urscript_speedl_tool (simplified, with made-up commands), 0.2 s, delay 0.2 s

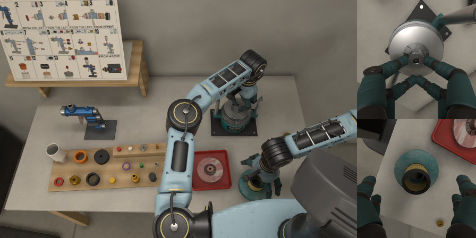R 240 927 286, 0 100 0, -48 0 88, 112, tips 18 -73 127, 19 72 128, -19 72 128, -19 -72 128. L 204 890 571, 0 100 0, -62 0 78, 20, tips 18 17 130, 19 -19 130, -19 -5 127, -19 5 126. Base. Camera 1032, -4 87 49, 100 4 0

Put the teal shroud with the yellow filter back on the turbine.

right: speedl(in_tool([0.000, 0.000, 0.000, 0.00, 0.00, 0.00]), a=5)
right: rq_move(0)
right: set_thumb([0.000, 0.000, 0.000])
right: set_index([0.000, 0.000, 0.000])
right: set_middle([0.000, 0.000, 0.000])
right: set_ring([0.000, 0.000, 0.000])
left: speedl(in_tool([0.006, -0.042, 0.000, 0.00, 0.01, 2.15]), a=5)
left: rq_move(244)
left: set_thumb([0.000, 0.000, 0.000])
left: set_index([0.000, 0.000, 0.000])
left: set_middle([0.000, 0.000, 0.000])
left: set_ring([0.000, 0.000, 0.000])
set_base([0.000, 0.000, 0.00])
